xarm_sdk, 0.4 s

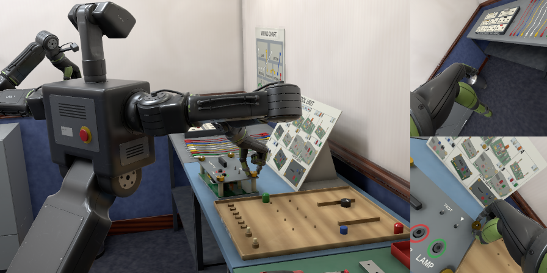R 401 -270 82, 2 0 -100, 91 -42 1, 10, tips 14 29 124, 16 64 125, 7 44 65, -10 41 58, -21 41 52. L 299 501 321, 0 0 -100, -94 -35 1, 96, tips 15 12 123, 21 -106 124, 4 -106 125, -13 -107 122, -28 -104 102. Base. Camera -821 -1066 579, 75 61 -25, 62 -78 -5
right.set_servo_cartesian([401.3, -270.1, 82.2, 179.1, -0.3, 65.4])
right.set_gripper_position(87)
right.move_thumb(13.8, 28.9, 123.8)
right.move_index(15.8, 63.7, 125.2)
right.move_middle(6.5, 43.7, 65.0)
right.move_ring(-9.6, 40.5, 57.9)
right.move_little(-21.4, 40.8, 52.2)
left.set_servo_cartesian([299.2, 500.5, 321.4, 179.7, -0.1, -69.8])
left.set_gripper_position(850)
left.move_thumb(15.1, 12.0, 123.1)
left.move_index(21.1, -105.7, 124.2)
left.move_middle(4.0, -106.2, 125.3)
left.move_ring(-12.5, -106.9, 121.5)
left.move_little(-28.1, -104.4, 102.2)
base.move(0.0, 0.0, 0.0)

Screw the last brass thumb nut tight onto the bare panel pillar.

right.set_servo_cartesian([401.5, -269.8, 82.6, 179.6, -0.4, 58.1])
right.set_gripper_position(0)
right.move_thumb(22.2, 73.0, 99.7)
right.move_index(24.2, 22.2, 100.3)
right.move_middle(6.5, 44.2, 64.6)
right.move_ring(-10.3, 42.6, 56.6)
right.move_little(-21.2, 41.2, 51.8)
left.set_servo_cartesian([299.4, 500.7, 321.2, 179.7, -0.1, -69.8])
base.move(0.1, 0.0, 0.0)
